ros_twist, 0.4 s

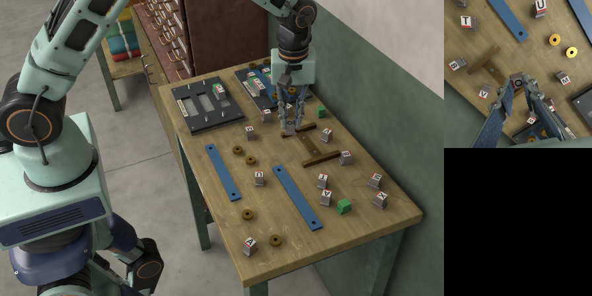R 556 17 954, -1 1 -100, -91 40 1, 20. Base. Camera 182 -706 1622, 19 71 -68, 94 -34 -9

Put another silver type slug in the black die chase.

twist: {linear: {x: -0.041, y: 0.104, z: 0.001}, angular: {x: -0.02, y: 0.01, z: -1.18}}
gripper: {position: 0.015}
cmd_vel: {linear: {x: 0.000, y: 0.000}, angular: {z: 0.000}}
